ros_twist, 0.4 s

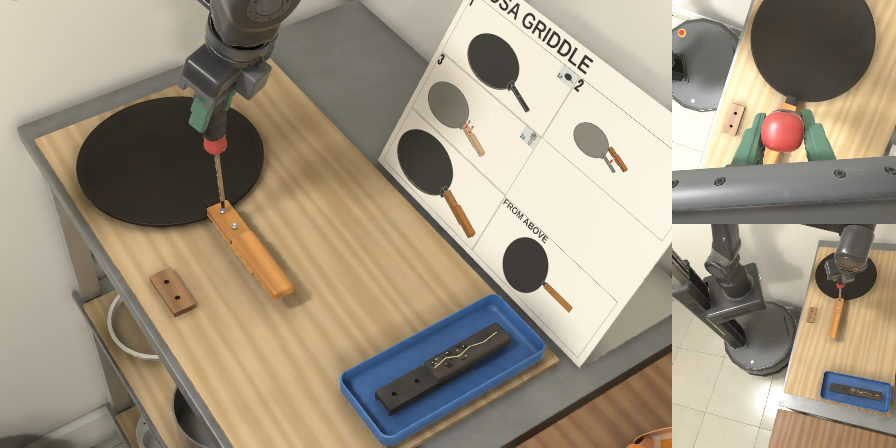R 485 -290 219, 2 36 -93, 100 -4 0, 33. Camera -215 -880 996, 58 35 -73, 52 -86 0

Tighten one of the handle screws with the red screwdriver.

twist: {linear: {x: -0.002, y: 0.001, z: -0.017}, angular: {x: 0.01, y: 0.00, z: -0.36}}
gripper: {position: 0.000}
